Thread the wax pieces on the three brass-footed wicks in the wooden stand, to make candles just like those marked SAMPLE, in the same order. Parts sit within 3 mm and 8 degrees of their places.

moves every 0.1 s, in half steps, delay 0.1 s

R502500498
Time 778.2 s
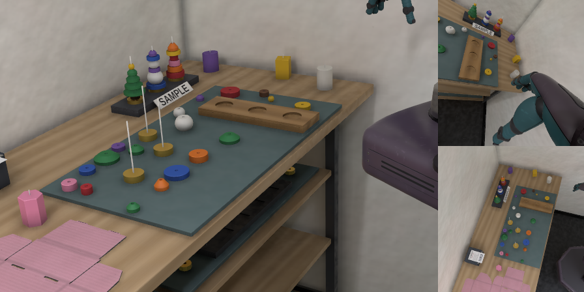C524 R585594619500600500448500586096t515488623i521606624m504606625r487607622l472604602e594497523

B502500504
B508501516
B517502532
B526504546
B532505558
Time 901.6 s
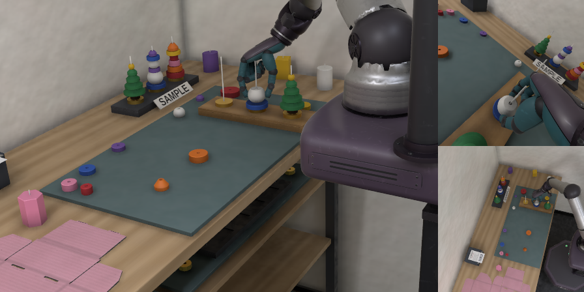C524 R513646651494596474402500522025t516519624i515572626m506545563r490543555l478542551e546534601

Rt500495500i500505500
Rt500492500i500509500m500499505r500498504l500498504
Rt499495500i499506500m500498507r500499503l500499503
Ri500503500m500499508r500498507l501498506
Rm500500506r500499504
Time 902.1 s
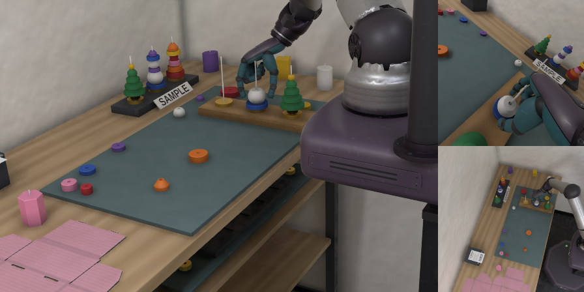C524 R513646651494596474402500522036t516512625i515581626m506544567r490541558l478540553e546534601

Rm500500505l500500503
Rr500500502l500500502
Rt500501500r500500502l500500502
Rl501499502
Rr500500502
Rr500500502
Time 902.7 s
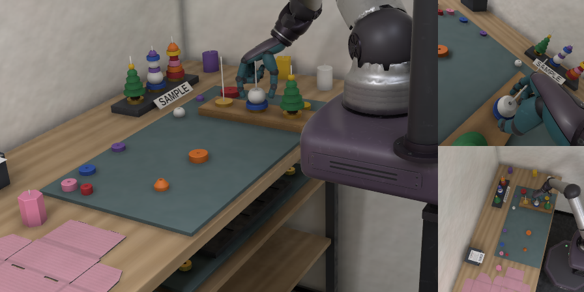C524 R513646651494596474402500522035t515512624i515581626m506543574r490540565l479539559e546534601

R500492498
R500480498
R500460498
R502438498e495466472
R500412496t500505500i500495500e494454460
R495392494502498500500
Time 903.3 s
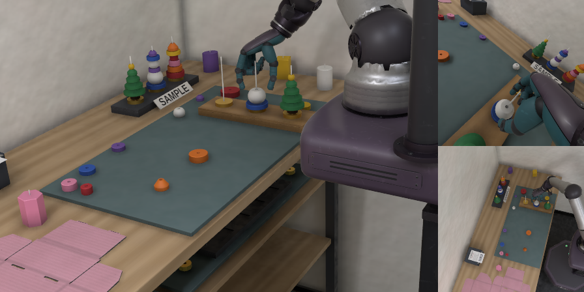C524 R513639651494596474402500522035t515512624i515581626m506543574r490540566l479539559e546531599

R474394484502496500500i500495500
R443416469502496500500t500502500i500497500
R412452456502494500500t500507499i501492499m500500498r500500498l500500498
R393484448504494498500t500501500i500500499m500500501r499500500l500500501
R388508444504492500500i500501500m500500501r500500501l500500501
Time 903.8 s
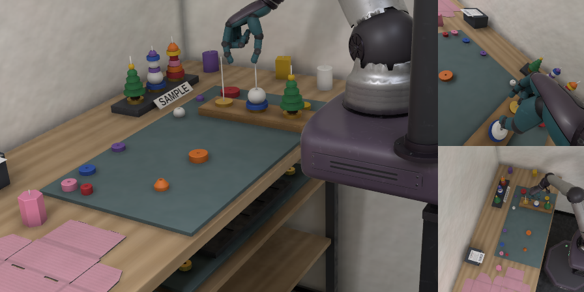C524 R503622647495597475402500519023t516520624i516572625m506543573r490540565l479539559e544521589

R388522442504494500500m500500501r500500501l500500501
R390532444504494500500
R388538444504494500500e445516489
R391542446504494500500
R391544446504494500500
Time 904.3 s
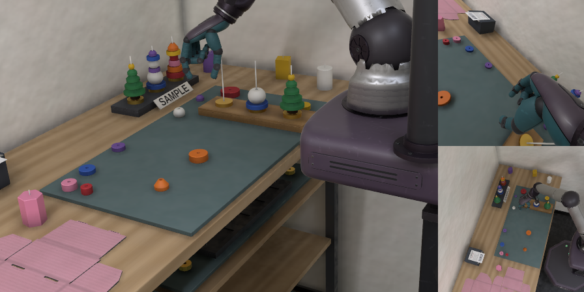C524 R479628636497597478401500515026t515518625i515575626m506543574r490540566l479539560e534521585

R393548446504494500500
R393550446504494502500
R395552448504492502500
R397554447504492502500
R397556449504494500500
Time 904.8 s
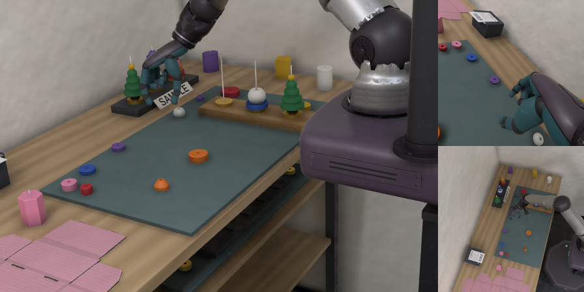C524 R456639625498598480400500509026t515518625i515575626m506543574r490540566l479539560e523527584

R397558449504494500500e433554490
R407554454e437554490
R426546463504496502500e449546491
R451534474
R470522485
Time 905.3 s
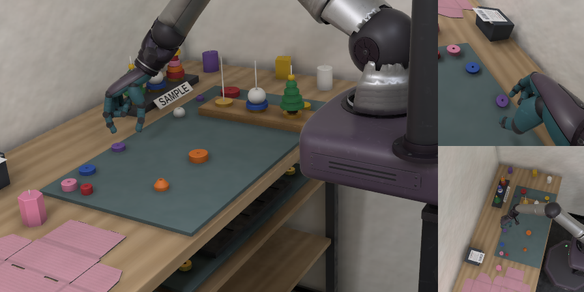C524 R436650616500598482400501506026t515518625i515575626m506543574r490540566l479539560e510538583

R485514489
R494506497
R498502498
hold
hold
hold
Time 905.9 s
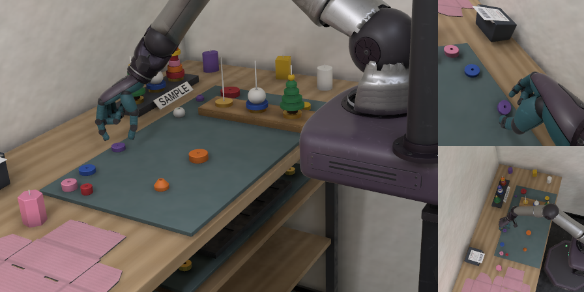C524 R432653615499598483400500505026t515518625i515575626m506543574r490540566l479539560e507541583

R500508500
R498518498t500502500i500499500
R496526498t500506499i500494499m500500499r500500499l500500499
R498524500t500506500i500495500m500501500r499500500l501500500
R500520502i500495500m500500501r500500501
R502514502t500503500i500496500m500500501r500500501
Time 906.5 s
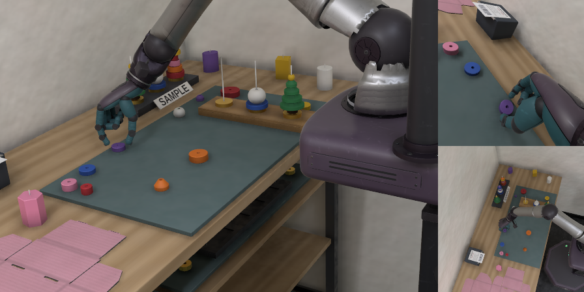C524 R432656615499598483400500505020t515522624i515571625m506543574r490540565l479539559e506543584

R502508500t500504500i500495500
Rt499501500i499500500
Rt500503499i500496499m500500499r500500499l500500499
Rt500505499i501494499m500500497r500500497l500500498
Rt500506499i501493499l500500497
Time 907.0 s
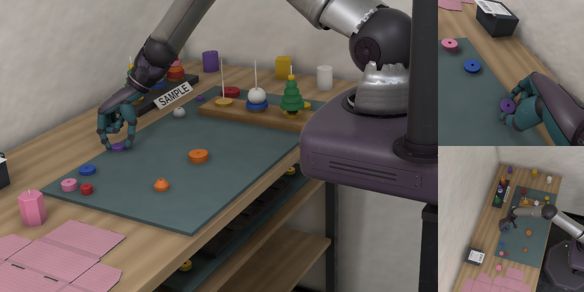C524 R432658615499598483400500505017t515525624i515568625m506543574r490540566l479539559e506545585

Rm500500497r500500497
Rm500500497r500500497l500500497
Rm500500497r500500497
R504496500m500500497l500501498
R506488501
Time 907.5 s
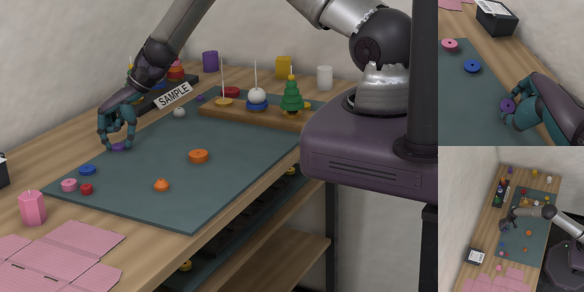C524 R432658615499598483400500505016t515525624i515568626m507544569r490540561l479539555e506545585

R510476503m500501498r500501499l500501499
R519464508
R538452517
R563440526m500500499r500501499
R582430537
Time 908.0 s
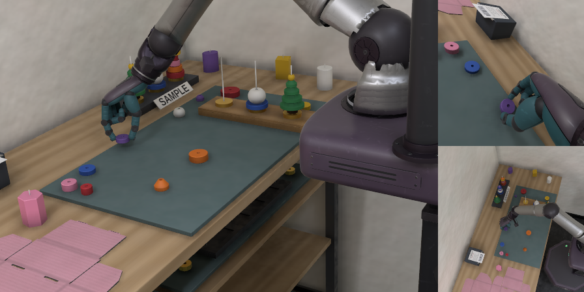C524 R435652617499599483400500505017t515525624i515568626m507545567r490541560l478540554e508541584

R596428543e554444499
R603434547e554448499
R605438547
R607442548
R607446548
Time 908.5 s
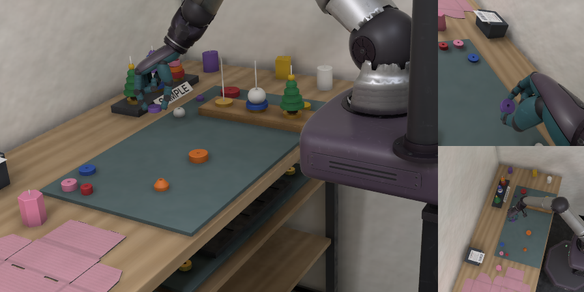C524 R456638626499599483400500506017t515525624i515568626m507544566r490542559l478540554e520529584

R609448548
R609450548
R611452550
R611454550
R613458550e543486506
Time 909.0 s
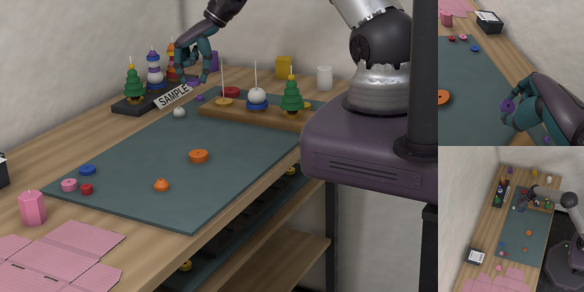C524 R478628636499599483400500506017t515525624i515568626m507544566r490542559l478540554e532521584

R613460550e539490508
R613462550e539496510
R615466550e540500516
R605476547
R586486538
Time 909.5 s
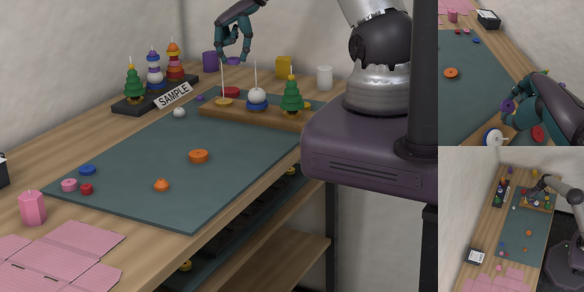C524 R502620646499599483400500505017t515525624i515568626m507544566r490542559l478540554e542519586

R561498526
R538506515
R521508506
hold
hold
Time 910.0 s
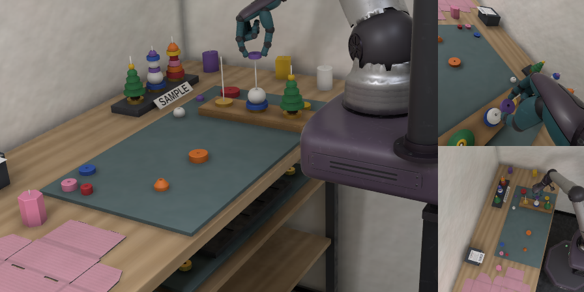C524 R513620651499598482400500505017t515525624i515568626m507544566r490542559l478540554e546520589

hold
R500502498t501506499
R500506498
R500510496
R500512496
R500516498
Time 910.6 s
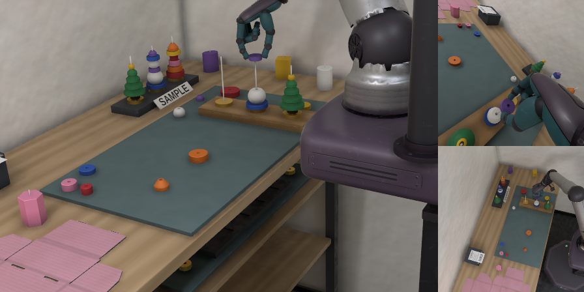C524 R513622651499598483400500505016t515525624i515568626m507544566r490542559l478540554e546521590

R500518498
R500526498
R502534498
R502554498
R502570498
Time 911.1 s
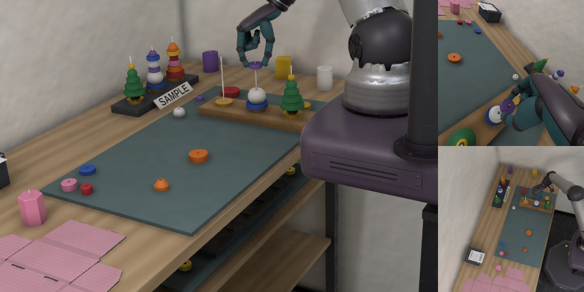C524 R513627651499598483400500505016t515525624i515568626m507544566r490542559l478540554e546523592

R502568498
R502552498
R502532498
R500518498t501504499i500496499
R500510498t500501500i500499500
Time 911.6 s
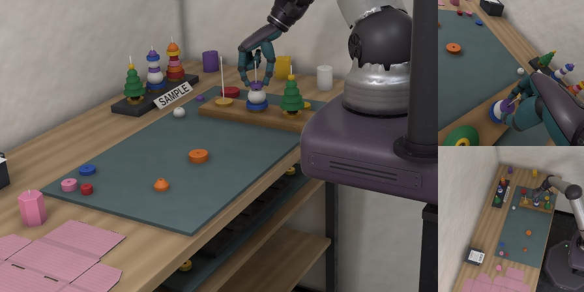C524 R513639651499598482400500505016t515525624i515568626m507544566r490542559l478540554e546529597

Rt500499500i500501500
Rt500497500i501503500
Rt500495500i500505500
Rt500493500i500507500m500499504r500500502l500500502
Rt500496500m500499505l500499504
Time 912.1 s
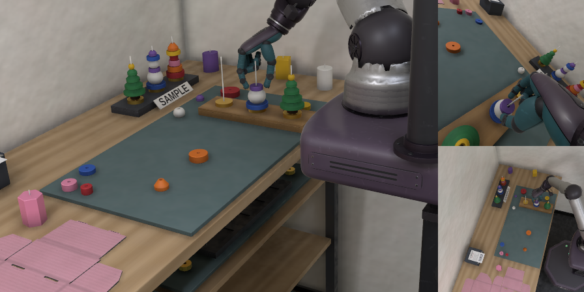C524 R513640651499598483400500505023t515521624i516572626m507544566r490542559l478540554e546530598

Ri500502500m500500506
Rm500500504r500500502l501499503
Rm500500503
Rr500500502l501500502
Rr499500502l500500501
hold
Rr500500502
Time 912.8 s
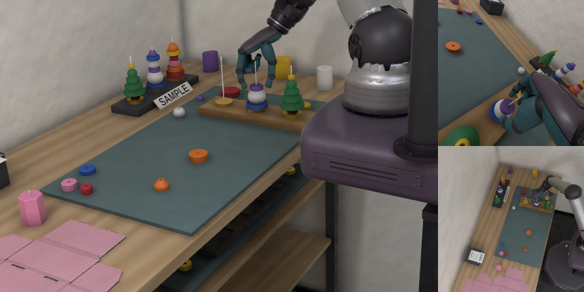C524 R513640651499598483400500505027t515518624i515575626m507543574r490541564l479539559e546530598

hold
Rr500499501
Rr500499501
R502492498
R502482498
R500462498500498500500
R498440498
R488418499t500501500i500499500e493466467
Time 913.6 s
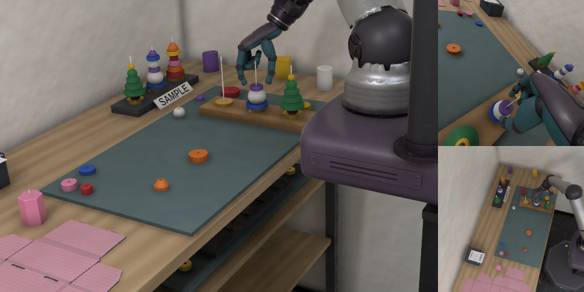C524 R513636651499598482400500505027t515518624i515575626m507543574r490540566l479539559e546528597

R472404503500496500500e487466463
R446410507500494500500
R419434512500490500500
R399470515500490500500
R389504516500490500500
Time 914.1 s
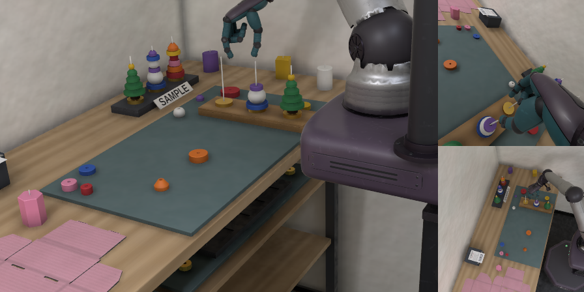C524 R503620653500599483400500501026t515519624i516574626m507543574r490540566l479539559e543523591

R389532516500490500500
R393550516500490500500
R399564513500490502500
R405574513500490502500
R415584512502492502500
